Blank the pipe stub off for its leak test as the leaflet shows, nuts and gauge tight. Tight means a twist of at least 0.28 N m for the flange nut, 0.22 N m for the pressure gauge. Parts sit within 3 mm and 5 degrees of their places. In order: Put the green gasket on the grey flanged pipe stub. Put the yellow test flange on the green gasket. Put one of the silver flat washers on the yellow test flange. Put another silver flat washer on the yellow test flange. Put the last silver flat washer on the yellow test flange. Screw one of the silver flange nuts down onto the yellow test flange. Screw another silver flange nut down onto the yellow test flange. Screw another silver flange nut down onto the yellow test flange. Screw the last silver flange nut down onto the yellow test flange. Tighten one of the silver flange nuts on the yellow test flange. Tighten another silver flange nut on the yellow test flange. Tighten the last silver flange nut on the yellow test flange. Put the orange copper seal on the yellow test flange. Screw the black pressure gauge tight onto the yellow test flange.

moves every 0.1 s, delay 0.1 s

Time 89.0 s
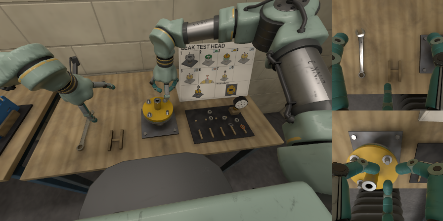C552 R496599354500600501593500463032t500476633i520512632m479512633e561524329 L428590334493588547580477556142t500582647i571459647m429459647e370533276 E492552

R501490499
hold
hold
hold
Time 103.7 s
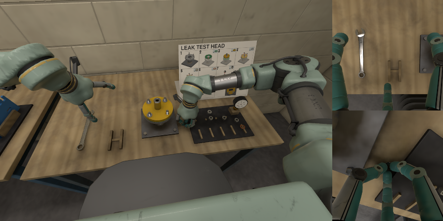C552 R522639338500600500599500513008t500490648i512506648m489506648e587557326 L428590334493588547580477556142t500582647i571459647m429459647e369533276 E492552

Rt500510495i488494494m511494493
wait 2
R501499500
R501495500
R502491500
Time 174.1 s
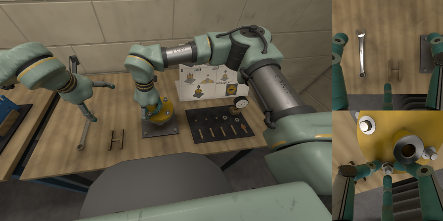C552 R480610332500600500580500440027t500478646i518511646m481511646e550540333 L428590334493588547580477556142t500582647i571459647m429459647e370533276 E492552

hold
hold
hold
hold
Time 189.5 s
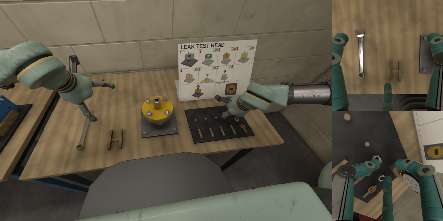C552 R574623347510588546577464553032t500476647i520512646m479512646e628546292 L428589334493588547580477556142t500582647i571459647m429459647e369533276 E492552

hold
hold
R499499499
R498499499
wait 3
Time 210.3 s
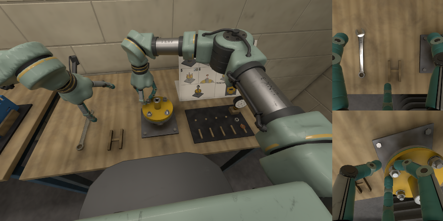C552 R474610352500600500580500440029t500478647i521509647m481512647e541543333 L428590334493588547580476556142t500582647i571459647m429459647e370533276 E492552

R515499475m500499500
R518499486i495502499
R518499503i493502498
R517499517
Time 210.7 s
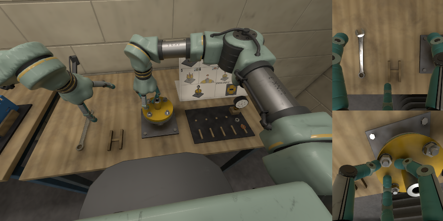C552 R478609347500600500581500441029t500476647i520510647m481510647e547543333 L428590334493588547580477556142t500582647i571459647m429459647e369533276 E492552

R516500523i499501500
R506500519t500506498
R491499511t500506498
R477498504t500502500
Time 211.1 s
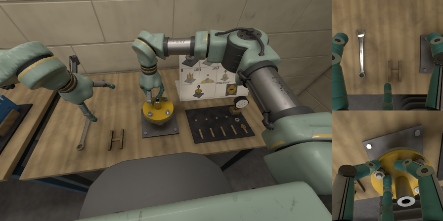C552 R480610354500600499580500440028t500478646i519511646m481512647e547543333 L428590334493588547580477556142t500582647i571459647m429459647e370533275 E492552

R473498499
R482498491t500499500m500495499
R495499483t500499500m503493498
R508499476m501496499
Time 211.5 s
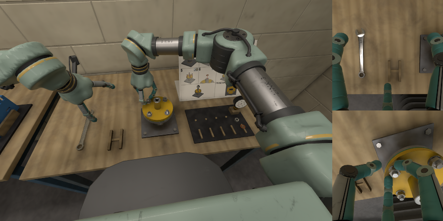C552 R474610352500600500580500440029t500478646i522510647m481513647e541543333 L428590334493588547580476556142t500582647i571459647m429459647e370533276 E492552

R514499475m500498500
R518499486i494502499
R518499502i493501498
R518499517i498500499
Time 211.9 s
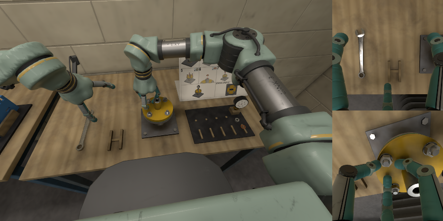C552 R478609347500600500581500441029t500476647i519511646m481511647e547543333 L428590334493588547580477556142t500582647i571459647m429459647e370533276 E492552

R516500523
R506500520t500506498
R490499512t500506498i501500501
R477498504t500502499
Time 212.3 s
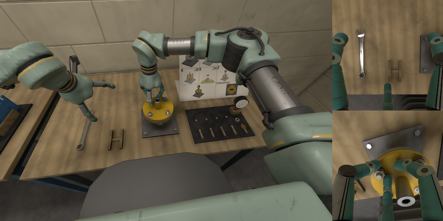C552 R480610354500600499580500440028t500478646i519511646m481513647e547543333 L428590334493588547580477556142t500582647i571459647m429459647e370533275 E492552

R474498499
R482499490t500499501e484505499
R495499483m501490499e501505500
R508500476m501496499e512506502
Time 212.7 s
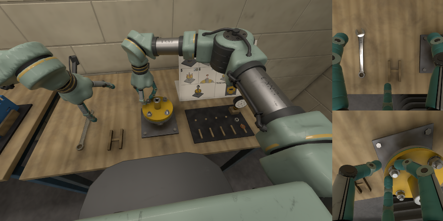C552 R474610352500600500580500440029t500478647i522510647m481511647e541544333 L428590334493588547580476556142t500582647i571459647m429459647e370533276 E492552

R515499476i497502499m500499500e516504502
R517498486i495502499m500501500e517501501
R518499502i492502498
R518498517i497501500
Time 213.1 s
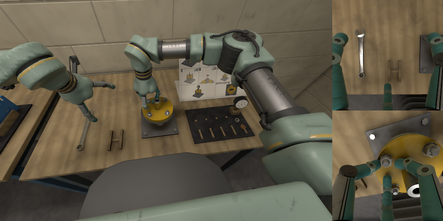C552 R478610348500600500581500441030t500475648i520510646m481511647e547544333 L428590334493588547580477556142t500582647i571459647m429459647e370533276 E492552

R517499522t500504498i499501500
R509500515t500507497
R497500503500499500500t500506498
R488499494500492500500t500501500
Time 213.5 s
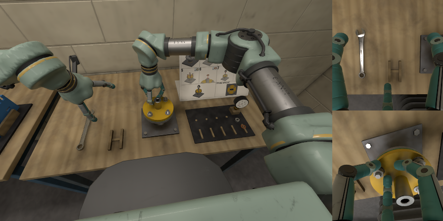C552 R481610353500600500581500441027t500479646i519511647m481511647e548544333 L428590334493588547580477556142t500582647i571459647m429459647e370533275 E492552

R487499492500482500500
R491499494500464500500
R497499497500452500500
R501498500500461500500
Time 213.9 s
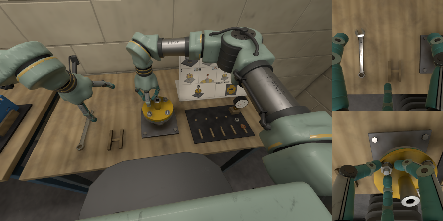C552 R477610351500600500597499475027t500478647i519511647m481511647e545542333 L428590334493588547580476556142t500582647i571459647m429459647e370533276 E492552

R502498500
R501499499500495501500
hold
R501499498
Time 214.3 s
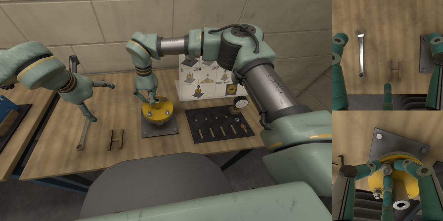C552 R477610351500600500600500492027t500478647i519511647m481511647e545541333 L428590334493588547580477556142t500582647i571459647m429459647e370533276 E492552

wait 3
Rt500502500i498499500m502499500
Rt500505500i496497500m505497500
R500498499t500505500
Rt500505500i496497500m505497500
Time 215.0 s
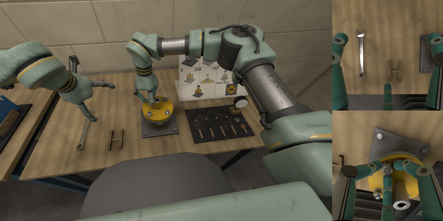C552 R477610351500600500600500492022t500482647i517510647m484509647e545541333 L428590334493588547580477556142t500582647i571459647m429459647e370533276 E492552

Rt500500499i496498500m505497500
Rt500499500i495498500m505497500
Rt500509496i490494494m511494494
Rt500520491i478487485m523487484
